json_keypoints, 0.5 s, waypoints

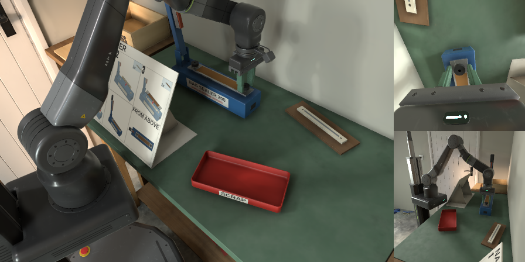R 642 68 104, 0 0 -100, -97 -24 0, 37. Base. Camera 144 -604 736, 29 64 -71, 87 -48 -7
{"arm": {"points": [642.8, 67.9, 223.7, 669.7, 74.5, 103.6, 614.8, 61.1, 103.8]}, "base": [0.0, 0.0, 0.000]}

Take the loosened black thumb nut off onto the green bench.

{"arm": {"points": [642.7, 67.7, 224.0, 654.4, 83.8, 104.0, 630.0, 51.4, 104.1]}, "base": [0.3, -0.2, 0.000]}
